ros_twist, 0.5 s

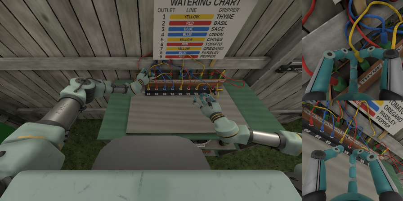R 479 -301 163, 97 10 -22, 10 -99 0, 17, tips 0 -34 147, 8 4 147, -6 4 146. L 751 15 135, 91 -39 -14, -39 -92 3, 7, tips 0 25 130, 6 2 132, -4 2 132. Base. Head 0 53. Camera 96 -2 633, 60 0 -80, 0 -100 0

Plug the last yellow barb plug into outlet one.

right_twist: {linear: {x: 0.001, y: 0.000, z: 0.000}, angular: {x: 0.00, y: 0.00, z: 0.00}}
right_gripper: {position: 0.016}
right_thumb: {thumb_x: 0.000, thumb_y: 0.000, thumb_z: 0.000}
right_index: {index_x: 0.000, index_y: 0.000, index_z: 0.000}
right_middle: {middle_x: 0.000, middle_y: 0.000, middle_z: 0.000}
left_twist: {linear: {x: 0.000, y: 0.002, z: 0.011}, angular: {x: 0.00, y: 0.00, z: 0.00}}
left_gripper: {position: 0.021}
left_thumb: {thumb_x: 0.000, thumb_y: 0.000, thumb_z: 0.000}
left_index: {index_x: 0.000, index_y: 0.000, index_z: 0.000}
left_middle: {middle_x: 0.000, middle_y: 0.000, middle_z: 0.000}
cmd_vel: {linear: {x: 0.000, y: 0.000}, angular: {z: 0.000}}
head: {pan: 0.00, tilt: 0.00}
